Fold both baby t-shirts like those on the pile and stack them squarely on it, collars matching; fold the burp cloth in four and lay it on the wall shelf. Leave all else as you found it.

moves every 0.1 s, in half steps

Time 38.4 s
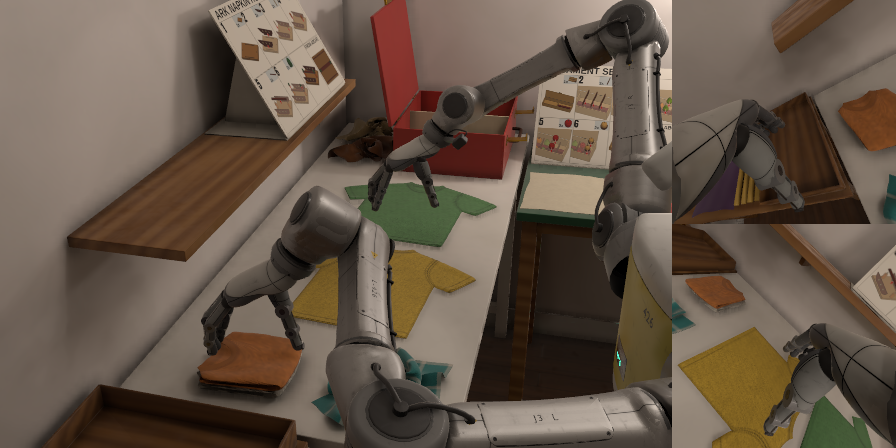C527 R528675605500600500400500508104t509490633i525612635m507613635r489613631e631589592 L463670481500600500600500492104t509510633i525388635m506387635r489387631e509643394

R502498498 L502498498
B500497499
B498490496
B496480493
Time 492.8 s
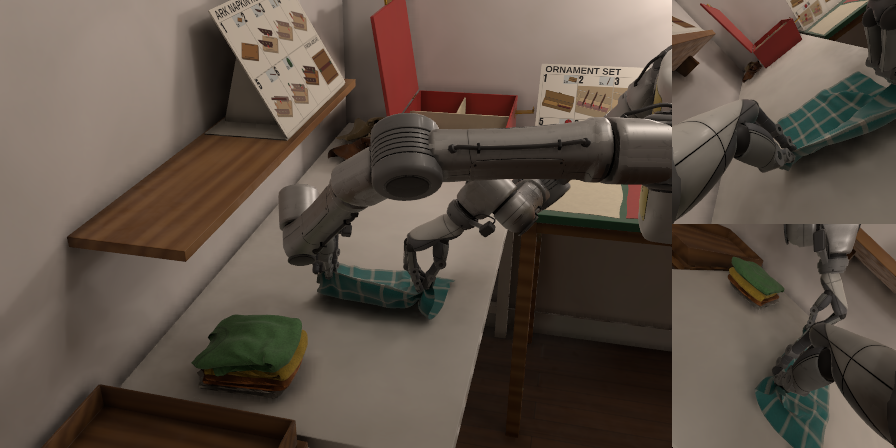C527 R535703573495600501401495509000t518547634i527559637m504551634r489551632e609683641 L487703588501600505477506403000t518455634i527446636m503448634r489450631e521608503

Rt505538478 Lt506460477
Rt505538478 Lt506460477
Rt505538478 Lt506460477
Rt505538478 Lt506460477
Rt505538478 Lt506460477
Rt505538478 Lt506460477
Rt505538478 Lt506460477
Rt505538478 Lt506460477
Rt505538478 Lt506460477
Rt505538478 Lt506460477
Rt505538478 Lt506460477
Rt505538478 Lt506460477
Rt505538478 Lt506460477
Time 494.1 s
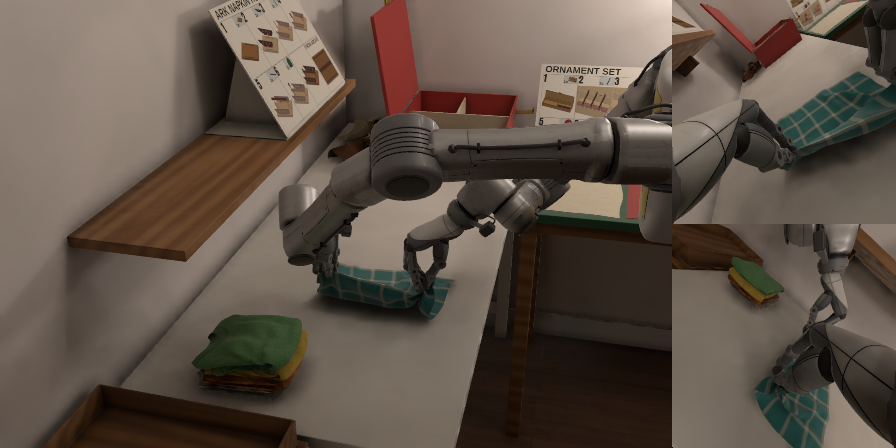C527 R535703573495600501401495509000t518547634i527559637m504551634r489551632e609683641 L487703588501600505477506403000t518455634i527446636m503448634r489450631e521608503

Rt505538478 Lt506460477
Rt505538478 Lt506460477
Rt505538478 Lt506460477
Rt505538478 Lt506460477
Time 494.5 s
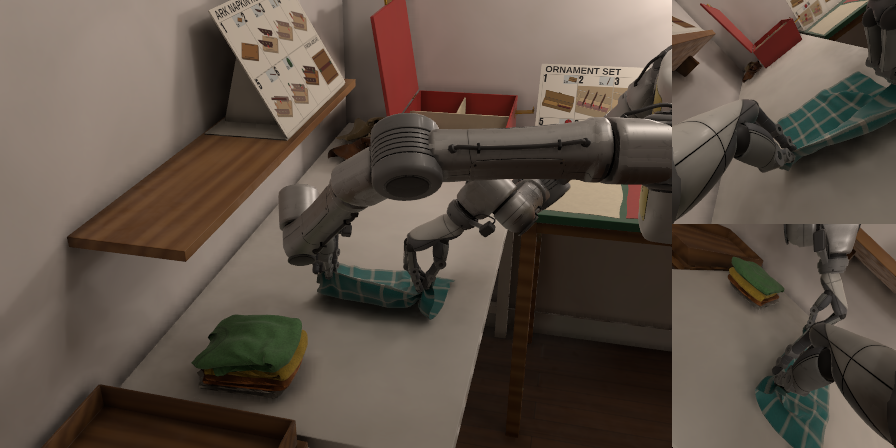C527 R535703573495600501401495509000t518547634i527559637m504551634r489551632e609683641 L487703588501600505477506403000t518455634i527446636m503448634r489450631e521608503

Rt505538478 Lt506460477
Rt505538478 L502498500t506460477
R500504498t505538478 L500504498t506460477
R499510494500502500500t505538478 L501512494500498500500t506460477
R499518492500506500500t505538478 L499522492500496500500t506460477
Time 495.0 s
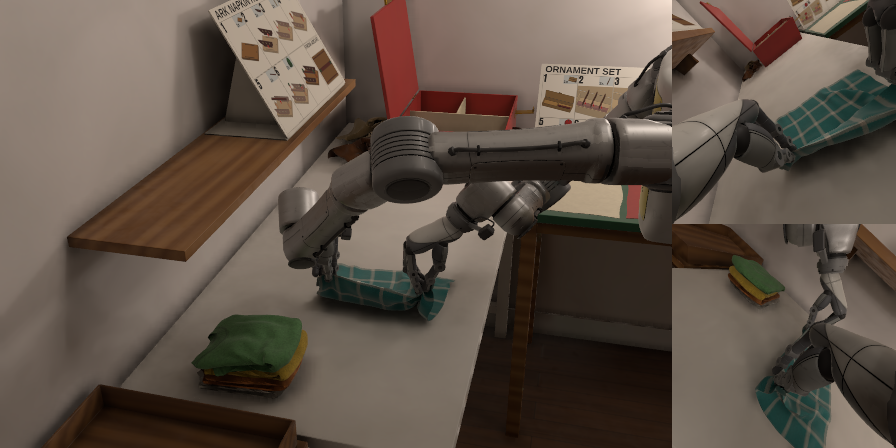C527 R534705572495600501401495510000t518547634i527559637m504551634r489551632e609683640 L487705587502600505478506403000t518455634i527446636m503448634r489450631e521609502

R497524492500508502500t505538478 L497528492500492502500t506460477
R501518506500506502500t505538478 L499522504500492502500t506460477
R506502527500504500500t505538478 L505508523500494500500t506460477
R510492544500504500500t505538478 L509498538500496500500t506460477
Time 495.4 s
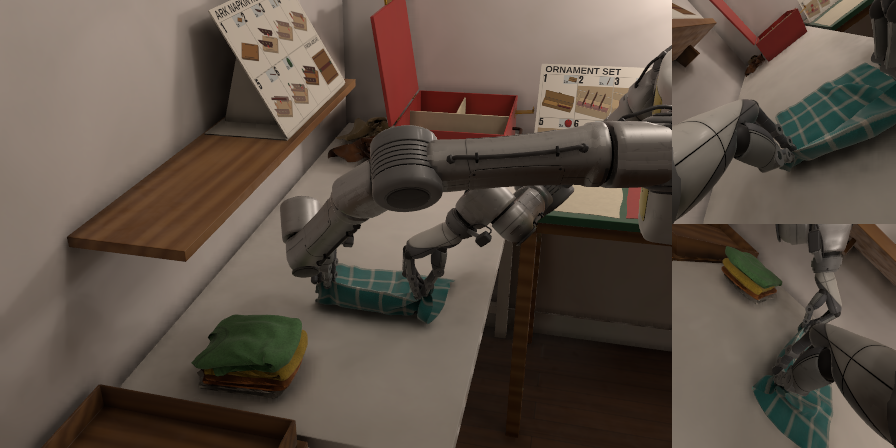C527 R535708575495600501401495514000t518547634i527559637m504551634r489551632e611685640 L487709589501600506482506402000t518455634i527446636m503448634r489450631e521612503

R511492548t505538478 L512496542t506460477
R511494548500504500500t505538478e517494537 L510496540500498502500t506460477
R512496544500504500500t505538478e517494537 L511496538t506460477
R512498544500504500500t505538478e519496535 L509498538t506460477
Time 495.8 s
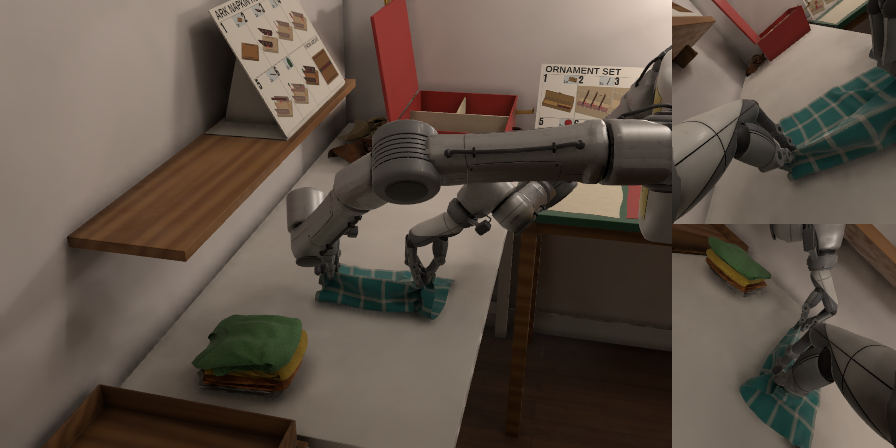C527 R537707584495600501402495517000t518547634i527559637m504551634r489551632e614684647 L488709597501600505483505402000t518455634i527446636m503448634r489450631e522613509

R512502546500504500500t505538478 L509502538t506460477
R512504546500504500500t505538478 L509502538t506460477
R512508544500504500500t505538478 L509504538t506460477
R512510544500504500500t505538478 L509504538t506460477
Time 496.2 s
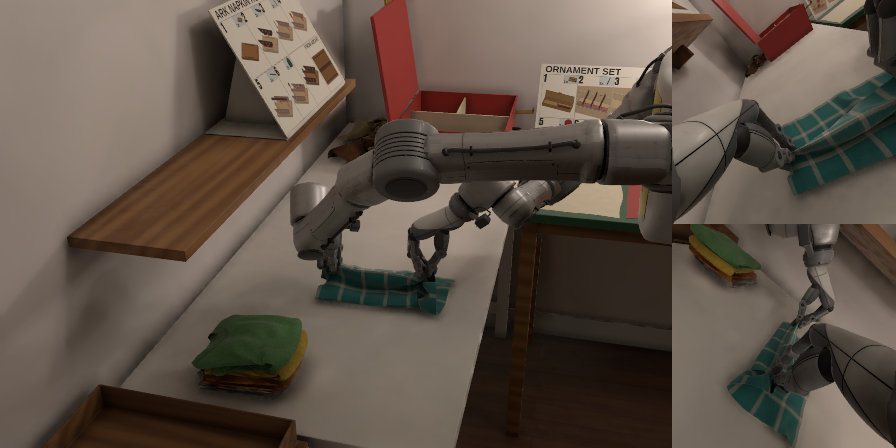C527 R538708594495600501402495520000t518547634i527559637m504551634r489551632e620684653 L489710605501600505483505402000t518455634i527446636m503448634r489450631e523615516

R510510544500504500500t505538478 L509506536t506460477
R510512544500504500500t505538478 L509508536t506460477
R512514542500504498500t505538478e524494528 L509510534500502500500t506460477
R510518540500504498500t505538478e523494525 L510514532498504502500t506460477
